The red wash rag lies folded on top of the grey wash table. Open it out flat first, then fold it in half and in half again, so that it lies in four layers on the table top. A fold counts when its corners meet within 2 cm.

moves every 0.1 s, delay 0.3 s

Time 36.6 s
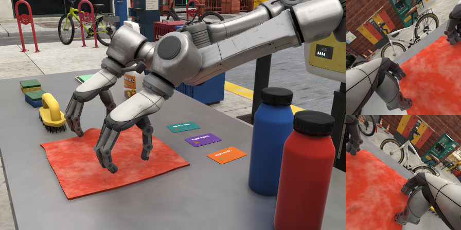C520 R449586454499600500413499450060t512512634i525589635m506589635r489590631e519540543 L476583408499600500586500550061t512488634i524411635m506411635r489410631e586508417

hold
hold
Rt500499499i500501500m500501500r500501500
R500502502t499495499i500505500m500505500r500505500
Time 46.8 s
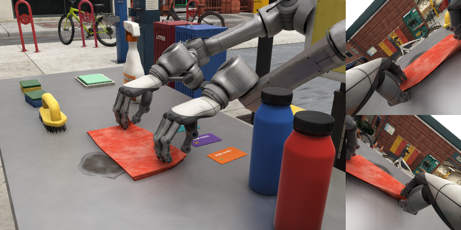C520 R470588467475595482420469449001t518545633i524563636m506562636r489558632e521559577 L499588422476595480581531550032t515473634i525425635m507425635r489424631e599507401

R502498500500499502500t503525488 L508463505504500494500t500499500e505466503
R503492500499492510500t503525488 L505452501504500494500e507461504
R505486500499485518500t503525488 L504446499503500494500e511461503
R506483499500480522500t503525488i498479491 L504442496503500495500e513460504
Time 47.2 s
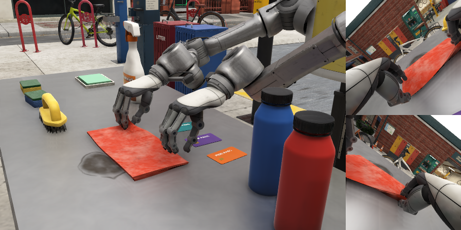C520 R470587467475595482420469449001t518545633i524563636m506561636r489558632e521559577 L503581425478596483581528551034t514474634i525425635m507425635r489424631e601502401

R506482498500478523500t503525488 L504442494503500496500e514462505
R507484497502477523500t502525488 L504443492503500496500e515465505
R508485496504477524500t502525488 L504445489502501496500e515469505
R508485495506477525500t502524488 L504446484503501496500e516473503
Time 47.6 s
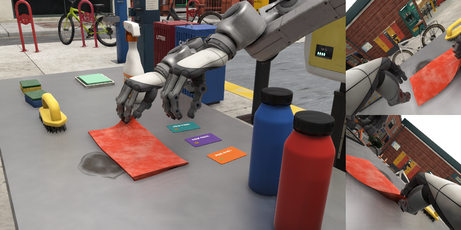C520 R471582466457587474442452435001t518545632i524563636m506561636r489558632e521559583 L504560424486598488583519552033t515473634i525425635m507425635r489424631e606485401

R509486494507478526500t502524488 L505447479503502497500e517477501
R510486492509479526500t502524488 L507452471503503497500
R511487490511480526500t502524488 L510459464503505497500
R511488488513481526500t502524488 L513467457503507496500
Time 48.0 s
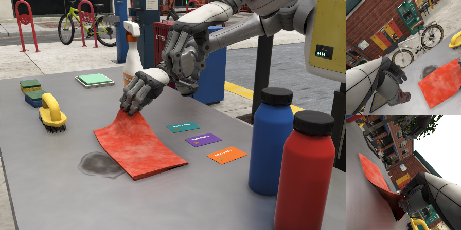C520 R473576464440571463483444419000t518546632i524563636m506561636r489558632e521557590 L506538419491599492585512552033t515473634i525425635m507425635r489424631e614472403

R512489486515482525500t502524488 L517475452503510496500
R512491485517483525500t502524488 L519482449503511496500e518505487
R514492484518484524500t502524489 L519487453502511496500
R515494482519485523500t502524489 L513493472501507497500
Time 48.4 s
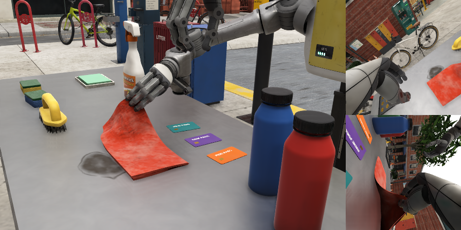C520 R477571460428553455525460412000t518546632i524564636m506561636r489558632e519551591 L510522404495600497589505545033t515473634i525425635m507425635r489424631e623466400

R515494482520486522500t502524488 L506497490
R515496481522487521500t502524488
R515498481524488519500t502524488
R515499480525489517500t502524488
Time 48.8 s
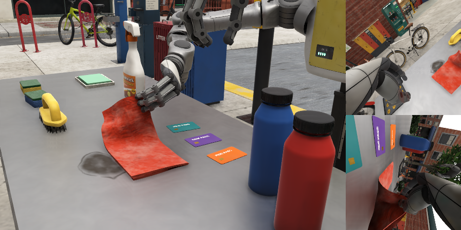C520 R482568452422539451552496415000t518546632i524563636m506561635r489557632e514533585 L516518389500600501594500533033t515473634i525425635m507425635r489424631e630468395

R515501480526489517500t502524488
R514503480526489516500t502524488e526427428
R513504481526489515500t502524488e536434424
R513505482527490514500t502524489e546444421
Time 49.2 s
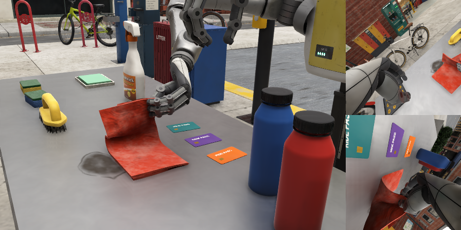C520 R487568444421534449561538430000t518546632i524563636m506561635r489557632e512505567 L516518389500600500594500534033t515473634i525425635m507425635r489424631e630468395

R513506483526490512500t502524489
R510505487521492509500t502524489
R508505490516494506500t502524488
R507505492513496504500t502524488 L500499503
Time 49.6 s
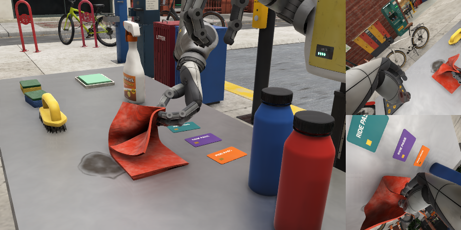C520 R492570436421535449557572460000t518546632i524563636m506561635r489557632e525479539 L516518389500600500594500534033t515473634i525425635m507425635r489424631e630468395

R506504493512496504500t502524488
R506506494512495504500t502524489
R507507494512495504500t502524489e529503467
R506507493511495505500t502524489e531506466
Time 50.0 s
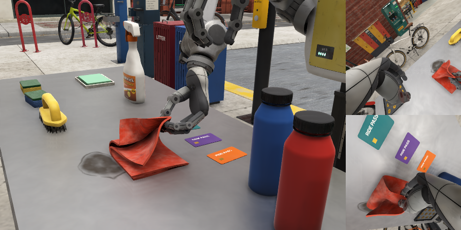C520 R495573431422539450553583482000t518546632i524563636m506561635r489557632e541470519 L516518389500600500594500534033t515473634i525425635m507425635r489424631e630468395

R508509494512495505500t502524488e523511472
R509512493514494505500t502524488e501521486
R512515494516494503500t502524488e482529498
R508514495513495502500t502524489e477531502
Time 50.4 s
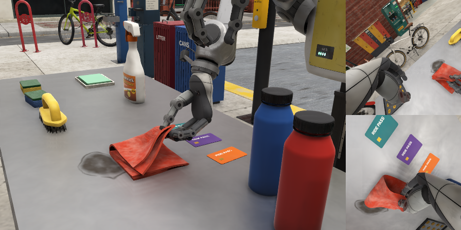C520 R496575428424542451548588500000t518546632i524563636m506561635r489557632e552469508 L516518389500600500594500534033t515473634i525425635m507425635r489424631e630468395

R505510495510496502500t502524489e482528501
R505508495507497502500t502524489e487525499
R504505497505498501500t502524488
R503503499t502524488
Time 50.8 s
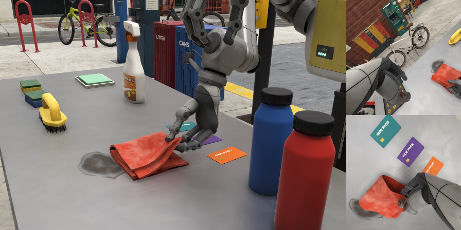C520 R499581425426548453544588521000t518546632i524564636m506561635r489557632e550477505 L516518389500600500594500534033t515473634i525425635m507425635r489424631e630468395

Rt502524488
Rt502524489
Rt502524489
Rt502524488
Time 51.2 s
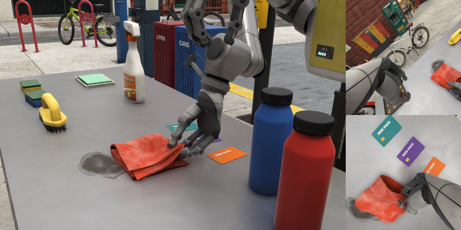C520 R501583423427550454542587527000t518546632i524564636m506561635r489557632e547483505 L516518388500600500594500534033t515473634i525425635m507425635r489424631e630468395

Rt502524488
R500499502500499500500t502524488
R500499503t502524489 L500498503
R500499503t502524489
Rt502524488
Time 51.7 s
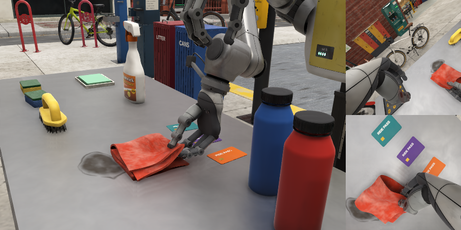C520 R501583423427550454542587527000t518546632i524564636m506561635r489557632e547483505 L516518389500600500594500534033t515473634i525425635m507425635r489424631e630468395

Rt502524488
Rt502524488
Rt502519492i498483493m500493497r500500499
R501497502t499503498i499494497m500501499r500507500e494506503 L501499502
R505496505t498489502i500504499m501508500r500508499e491505506
R510495508t497485502i500507499m500508500r500511499e493499507
